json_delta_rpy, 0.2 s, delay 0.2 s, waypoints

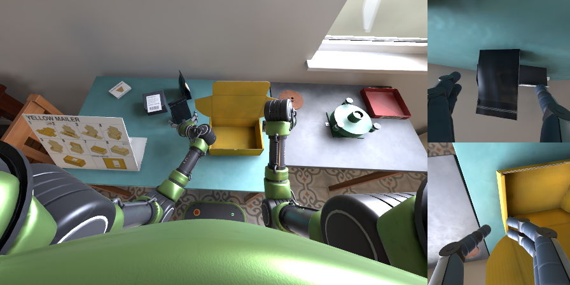R 498 -242 946, 28 9 -96, 0 100 9, 26, tips 0 -22 145, 12 21 146, -12 21 147. L 581 194 869, 80 33 -50, -38 92 0, 126, tips 0 73 146, 12 -72 146, -12 -72 147. Base. Camera 93 3 1622, 43 2 -90, 5 -100 0

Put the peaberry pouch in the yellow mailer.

{"right": {"position": {"x": 0.8, "y": -0.1, "z": -0.5}, "rotation": {"roll": 0.1, "pitch": 0.8, "yaw": 0.0}, "thumb": {"thumb_x": 0.0, "thumb_y": 0.1, "thumb_z": -0.4}, "index": {"index_x": 0.0, "index_y": 0.6, "index_z": -0.4}, "middle": {"middle_x": 0.0, "middle_y": 0.1, "middle_z": -0.4}}, "left": {"position": {"x": 53.1, "y": 22.8, "z": -33.6}, "rotation": {"roll": -0.2, "pitch": 0.1, "yaw": 0.7}, "thumb": {"thumb_x": 0.0, "thumb_y": -0.1, "thumb_z": 0.0}, "index": {"index_x": 0.0, "index_y": 0.1, "index_z": 0.1}, "middle": {"middle_x": 0.0, "middle_y": 0.8, "middle_z": 0.2}}, "base": {"forward": -0.4, "left": -0.1, "turn_left": 0.0}}
